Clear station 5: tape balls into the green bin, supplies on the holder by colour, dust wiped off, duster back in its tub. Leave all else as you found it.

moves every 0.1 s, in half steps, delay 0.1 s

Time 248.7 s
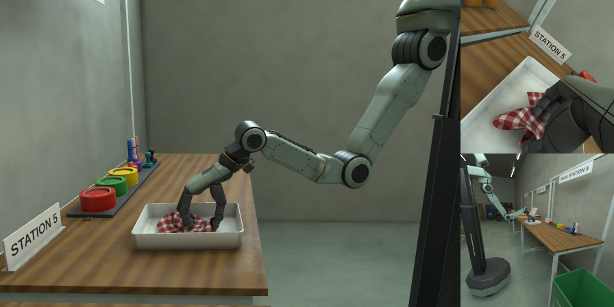C512 R480591452500600500400500496046t520523649i527589650m505588650r484589645e587563484

R500434500t500493500i500506500m500507500r500507500
R498412500t500490500i500509500m500510500r500510500
R500406500t500491500i500509500m500509500r500509500
R500402500t500494500
R500404500
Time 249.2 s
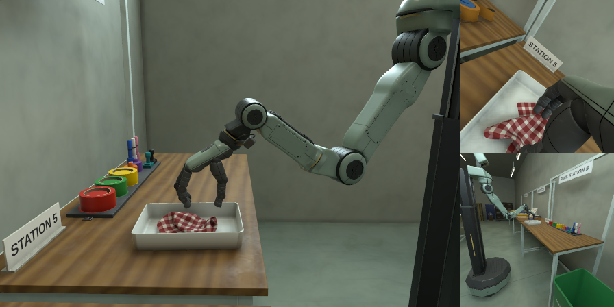C512 R480574452499600500400499496064t520515649i527598650m505598650r484599645e581559482

R500416500
R500434498
R500464498
R500488500
hold
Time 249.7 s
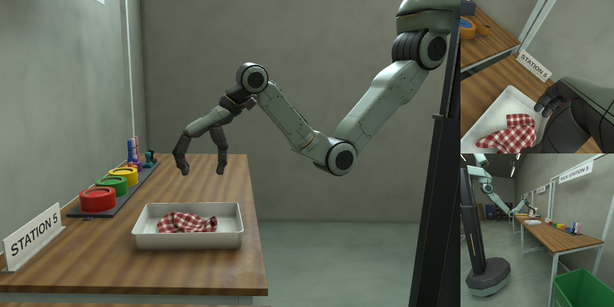C512 R480554452499600500400499496069t519512649i527600650m505600650r484601645e573552479

hold
hold
hold
hold
hold
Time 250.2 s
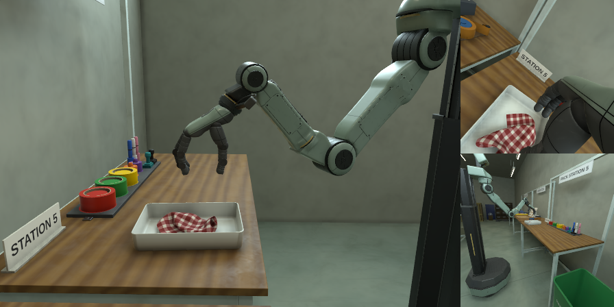C512 R480554452500600500400500496069t519512649i527600650m505600650r484601645e573552479

hold
hold
hold
hold
hold
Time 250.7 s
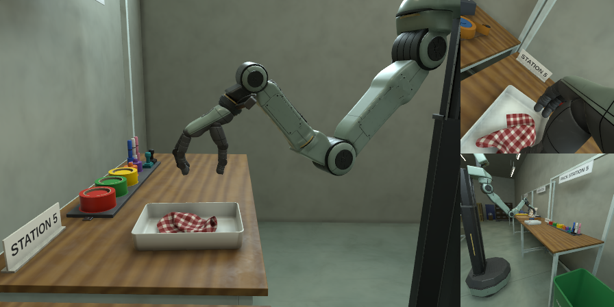C512 R480554452500600500400500496069t519512649i527600650m505600650r484601645e573552479

done
